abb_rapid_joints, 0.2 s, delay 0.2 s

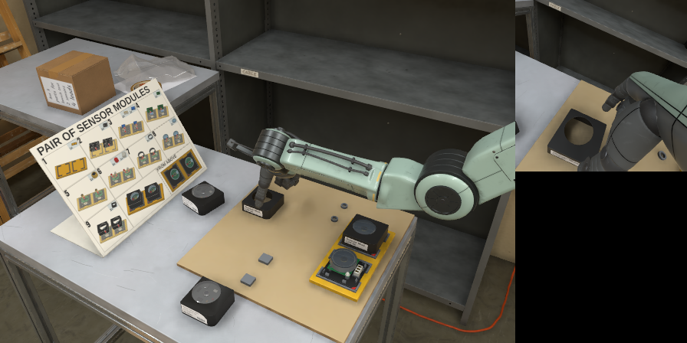R joints 9 37 56 -38 -82 101, 743 -230 77, 27 -6 -96, -22 -98 0, 63, tips 19 0 149, 19 112 150, 8 52 89, -13 48 79. Torso joints 832. Base. Camera 416 696 829, 30 -76 -58, -94 -34 -3
MoveAbsJ [8.6,36.9,55.8,-38.4,-81.9,101.2], vmax, fine, tool0;
g_MoveTo 62.7;
Set_thumb [19.2,0.2,148.5];
Set_index [19.4,111.6,150.1];
Set_middle [8.0,52.5,89.2];
Set_ring [-13.4,48.4,79.3];
Set_torso [832.0];
Set_base [0.0,0.0,0.0];

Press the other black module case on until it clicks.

MoveAbsJ [8.7,40.5,47.3,-39.2,-76.4,105.5], vmax, fine, tool0;
g_MoveTo 62.9;
Set_thumb [19.2,-0.4,149.1];
Set_index [19.1,111.3,150.2];
Set_middle [8.0,52.5,89.3];
Set_ring [-13.4,48.4,79.4];
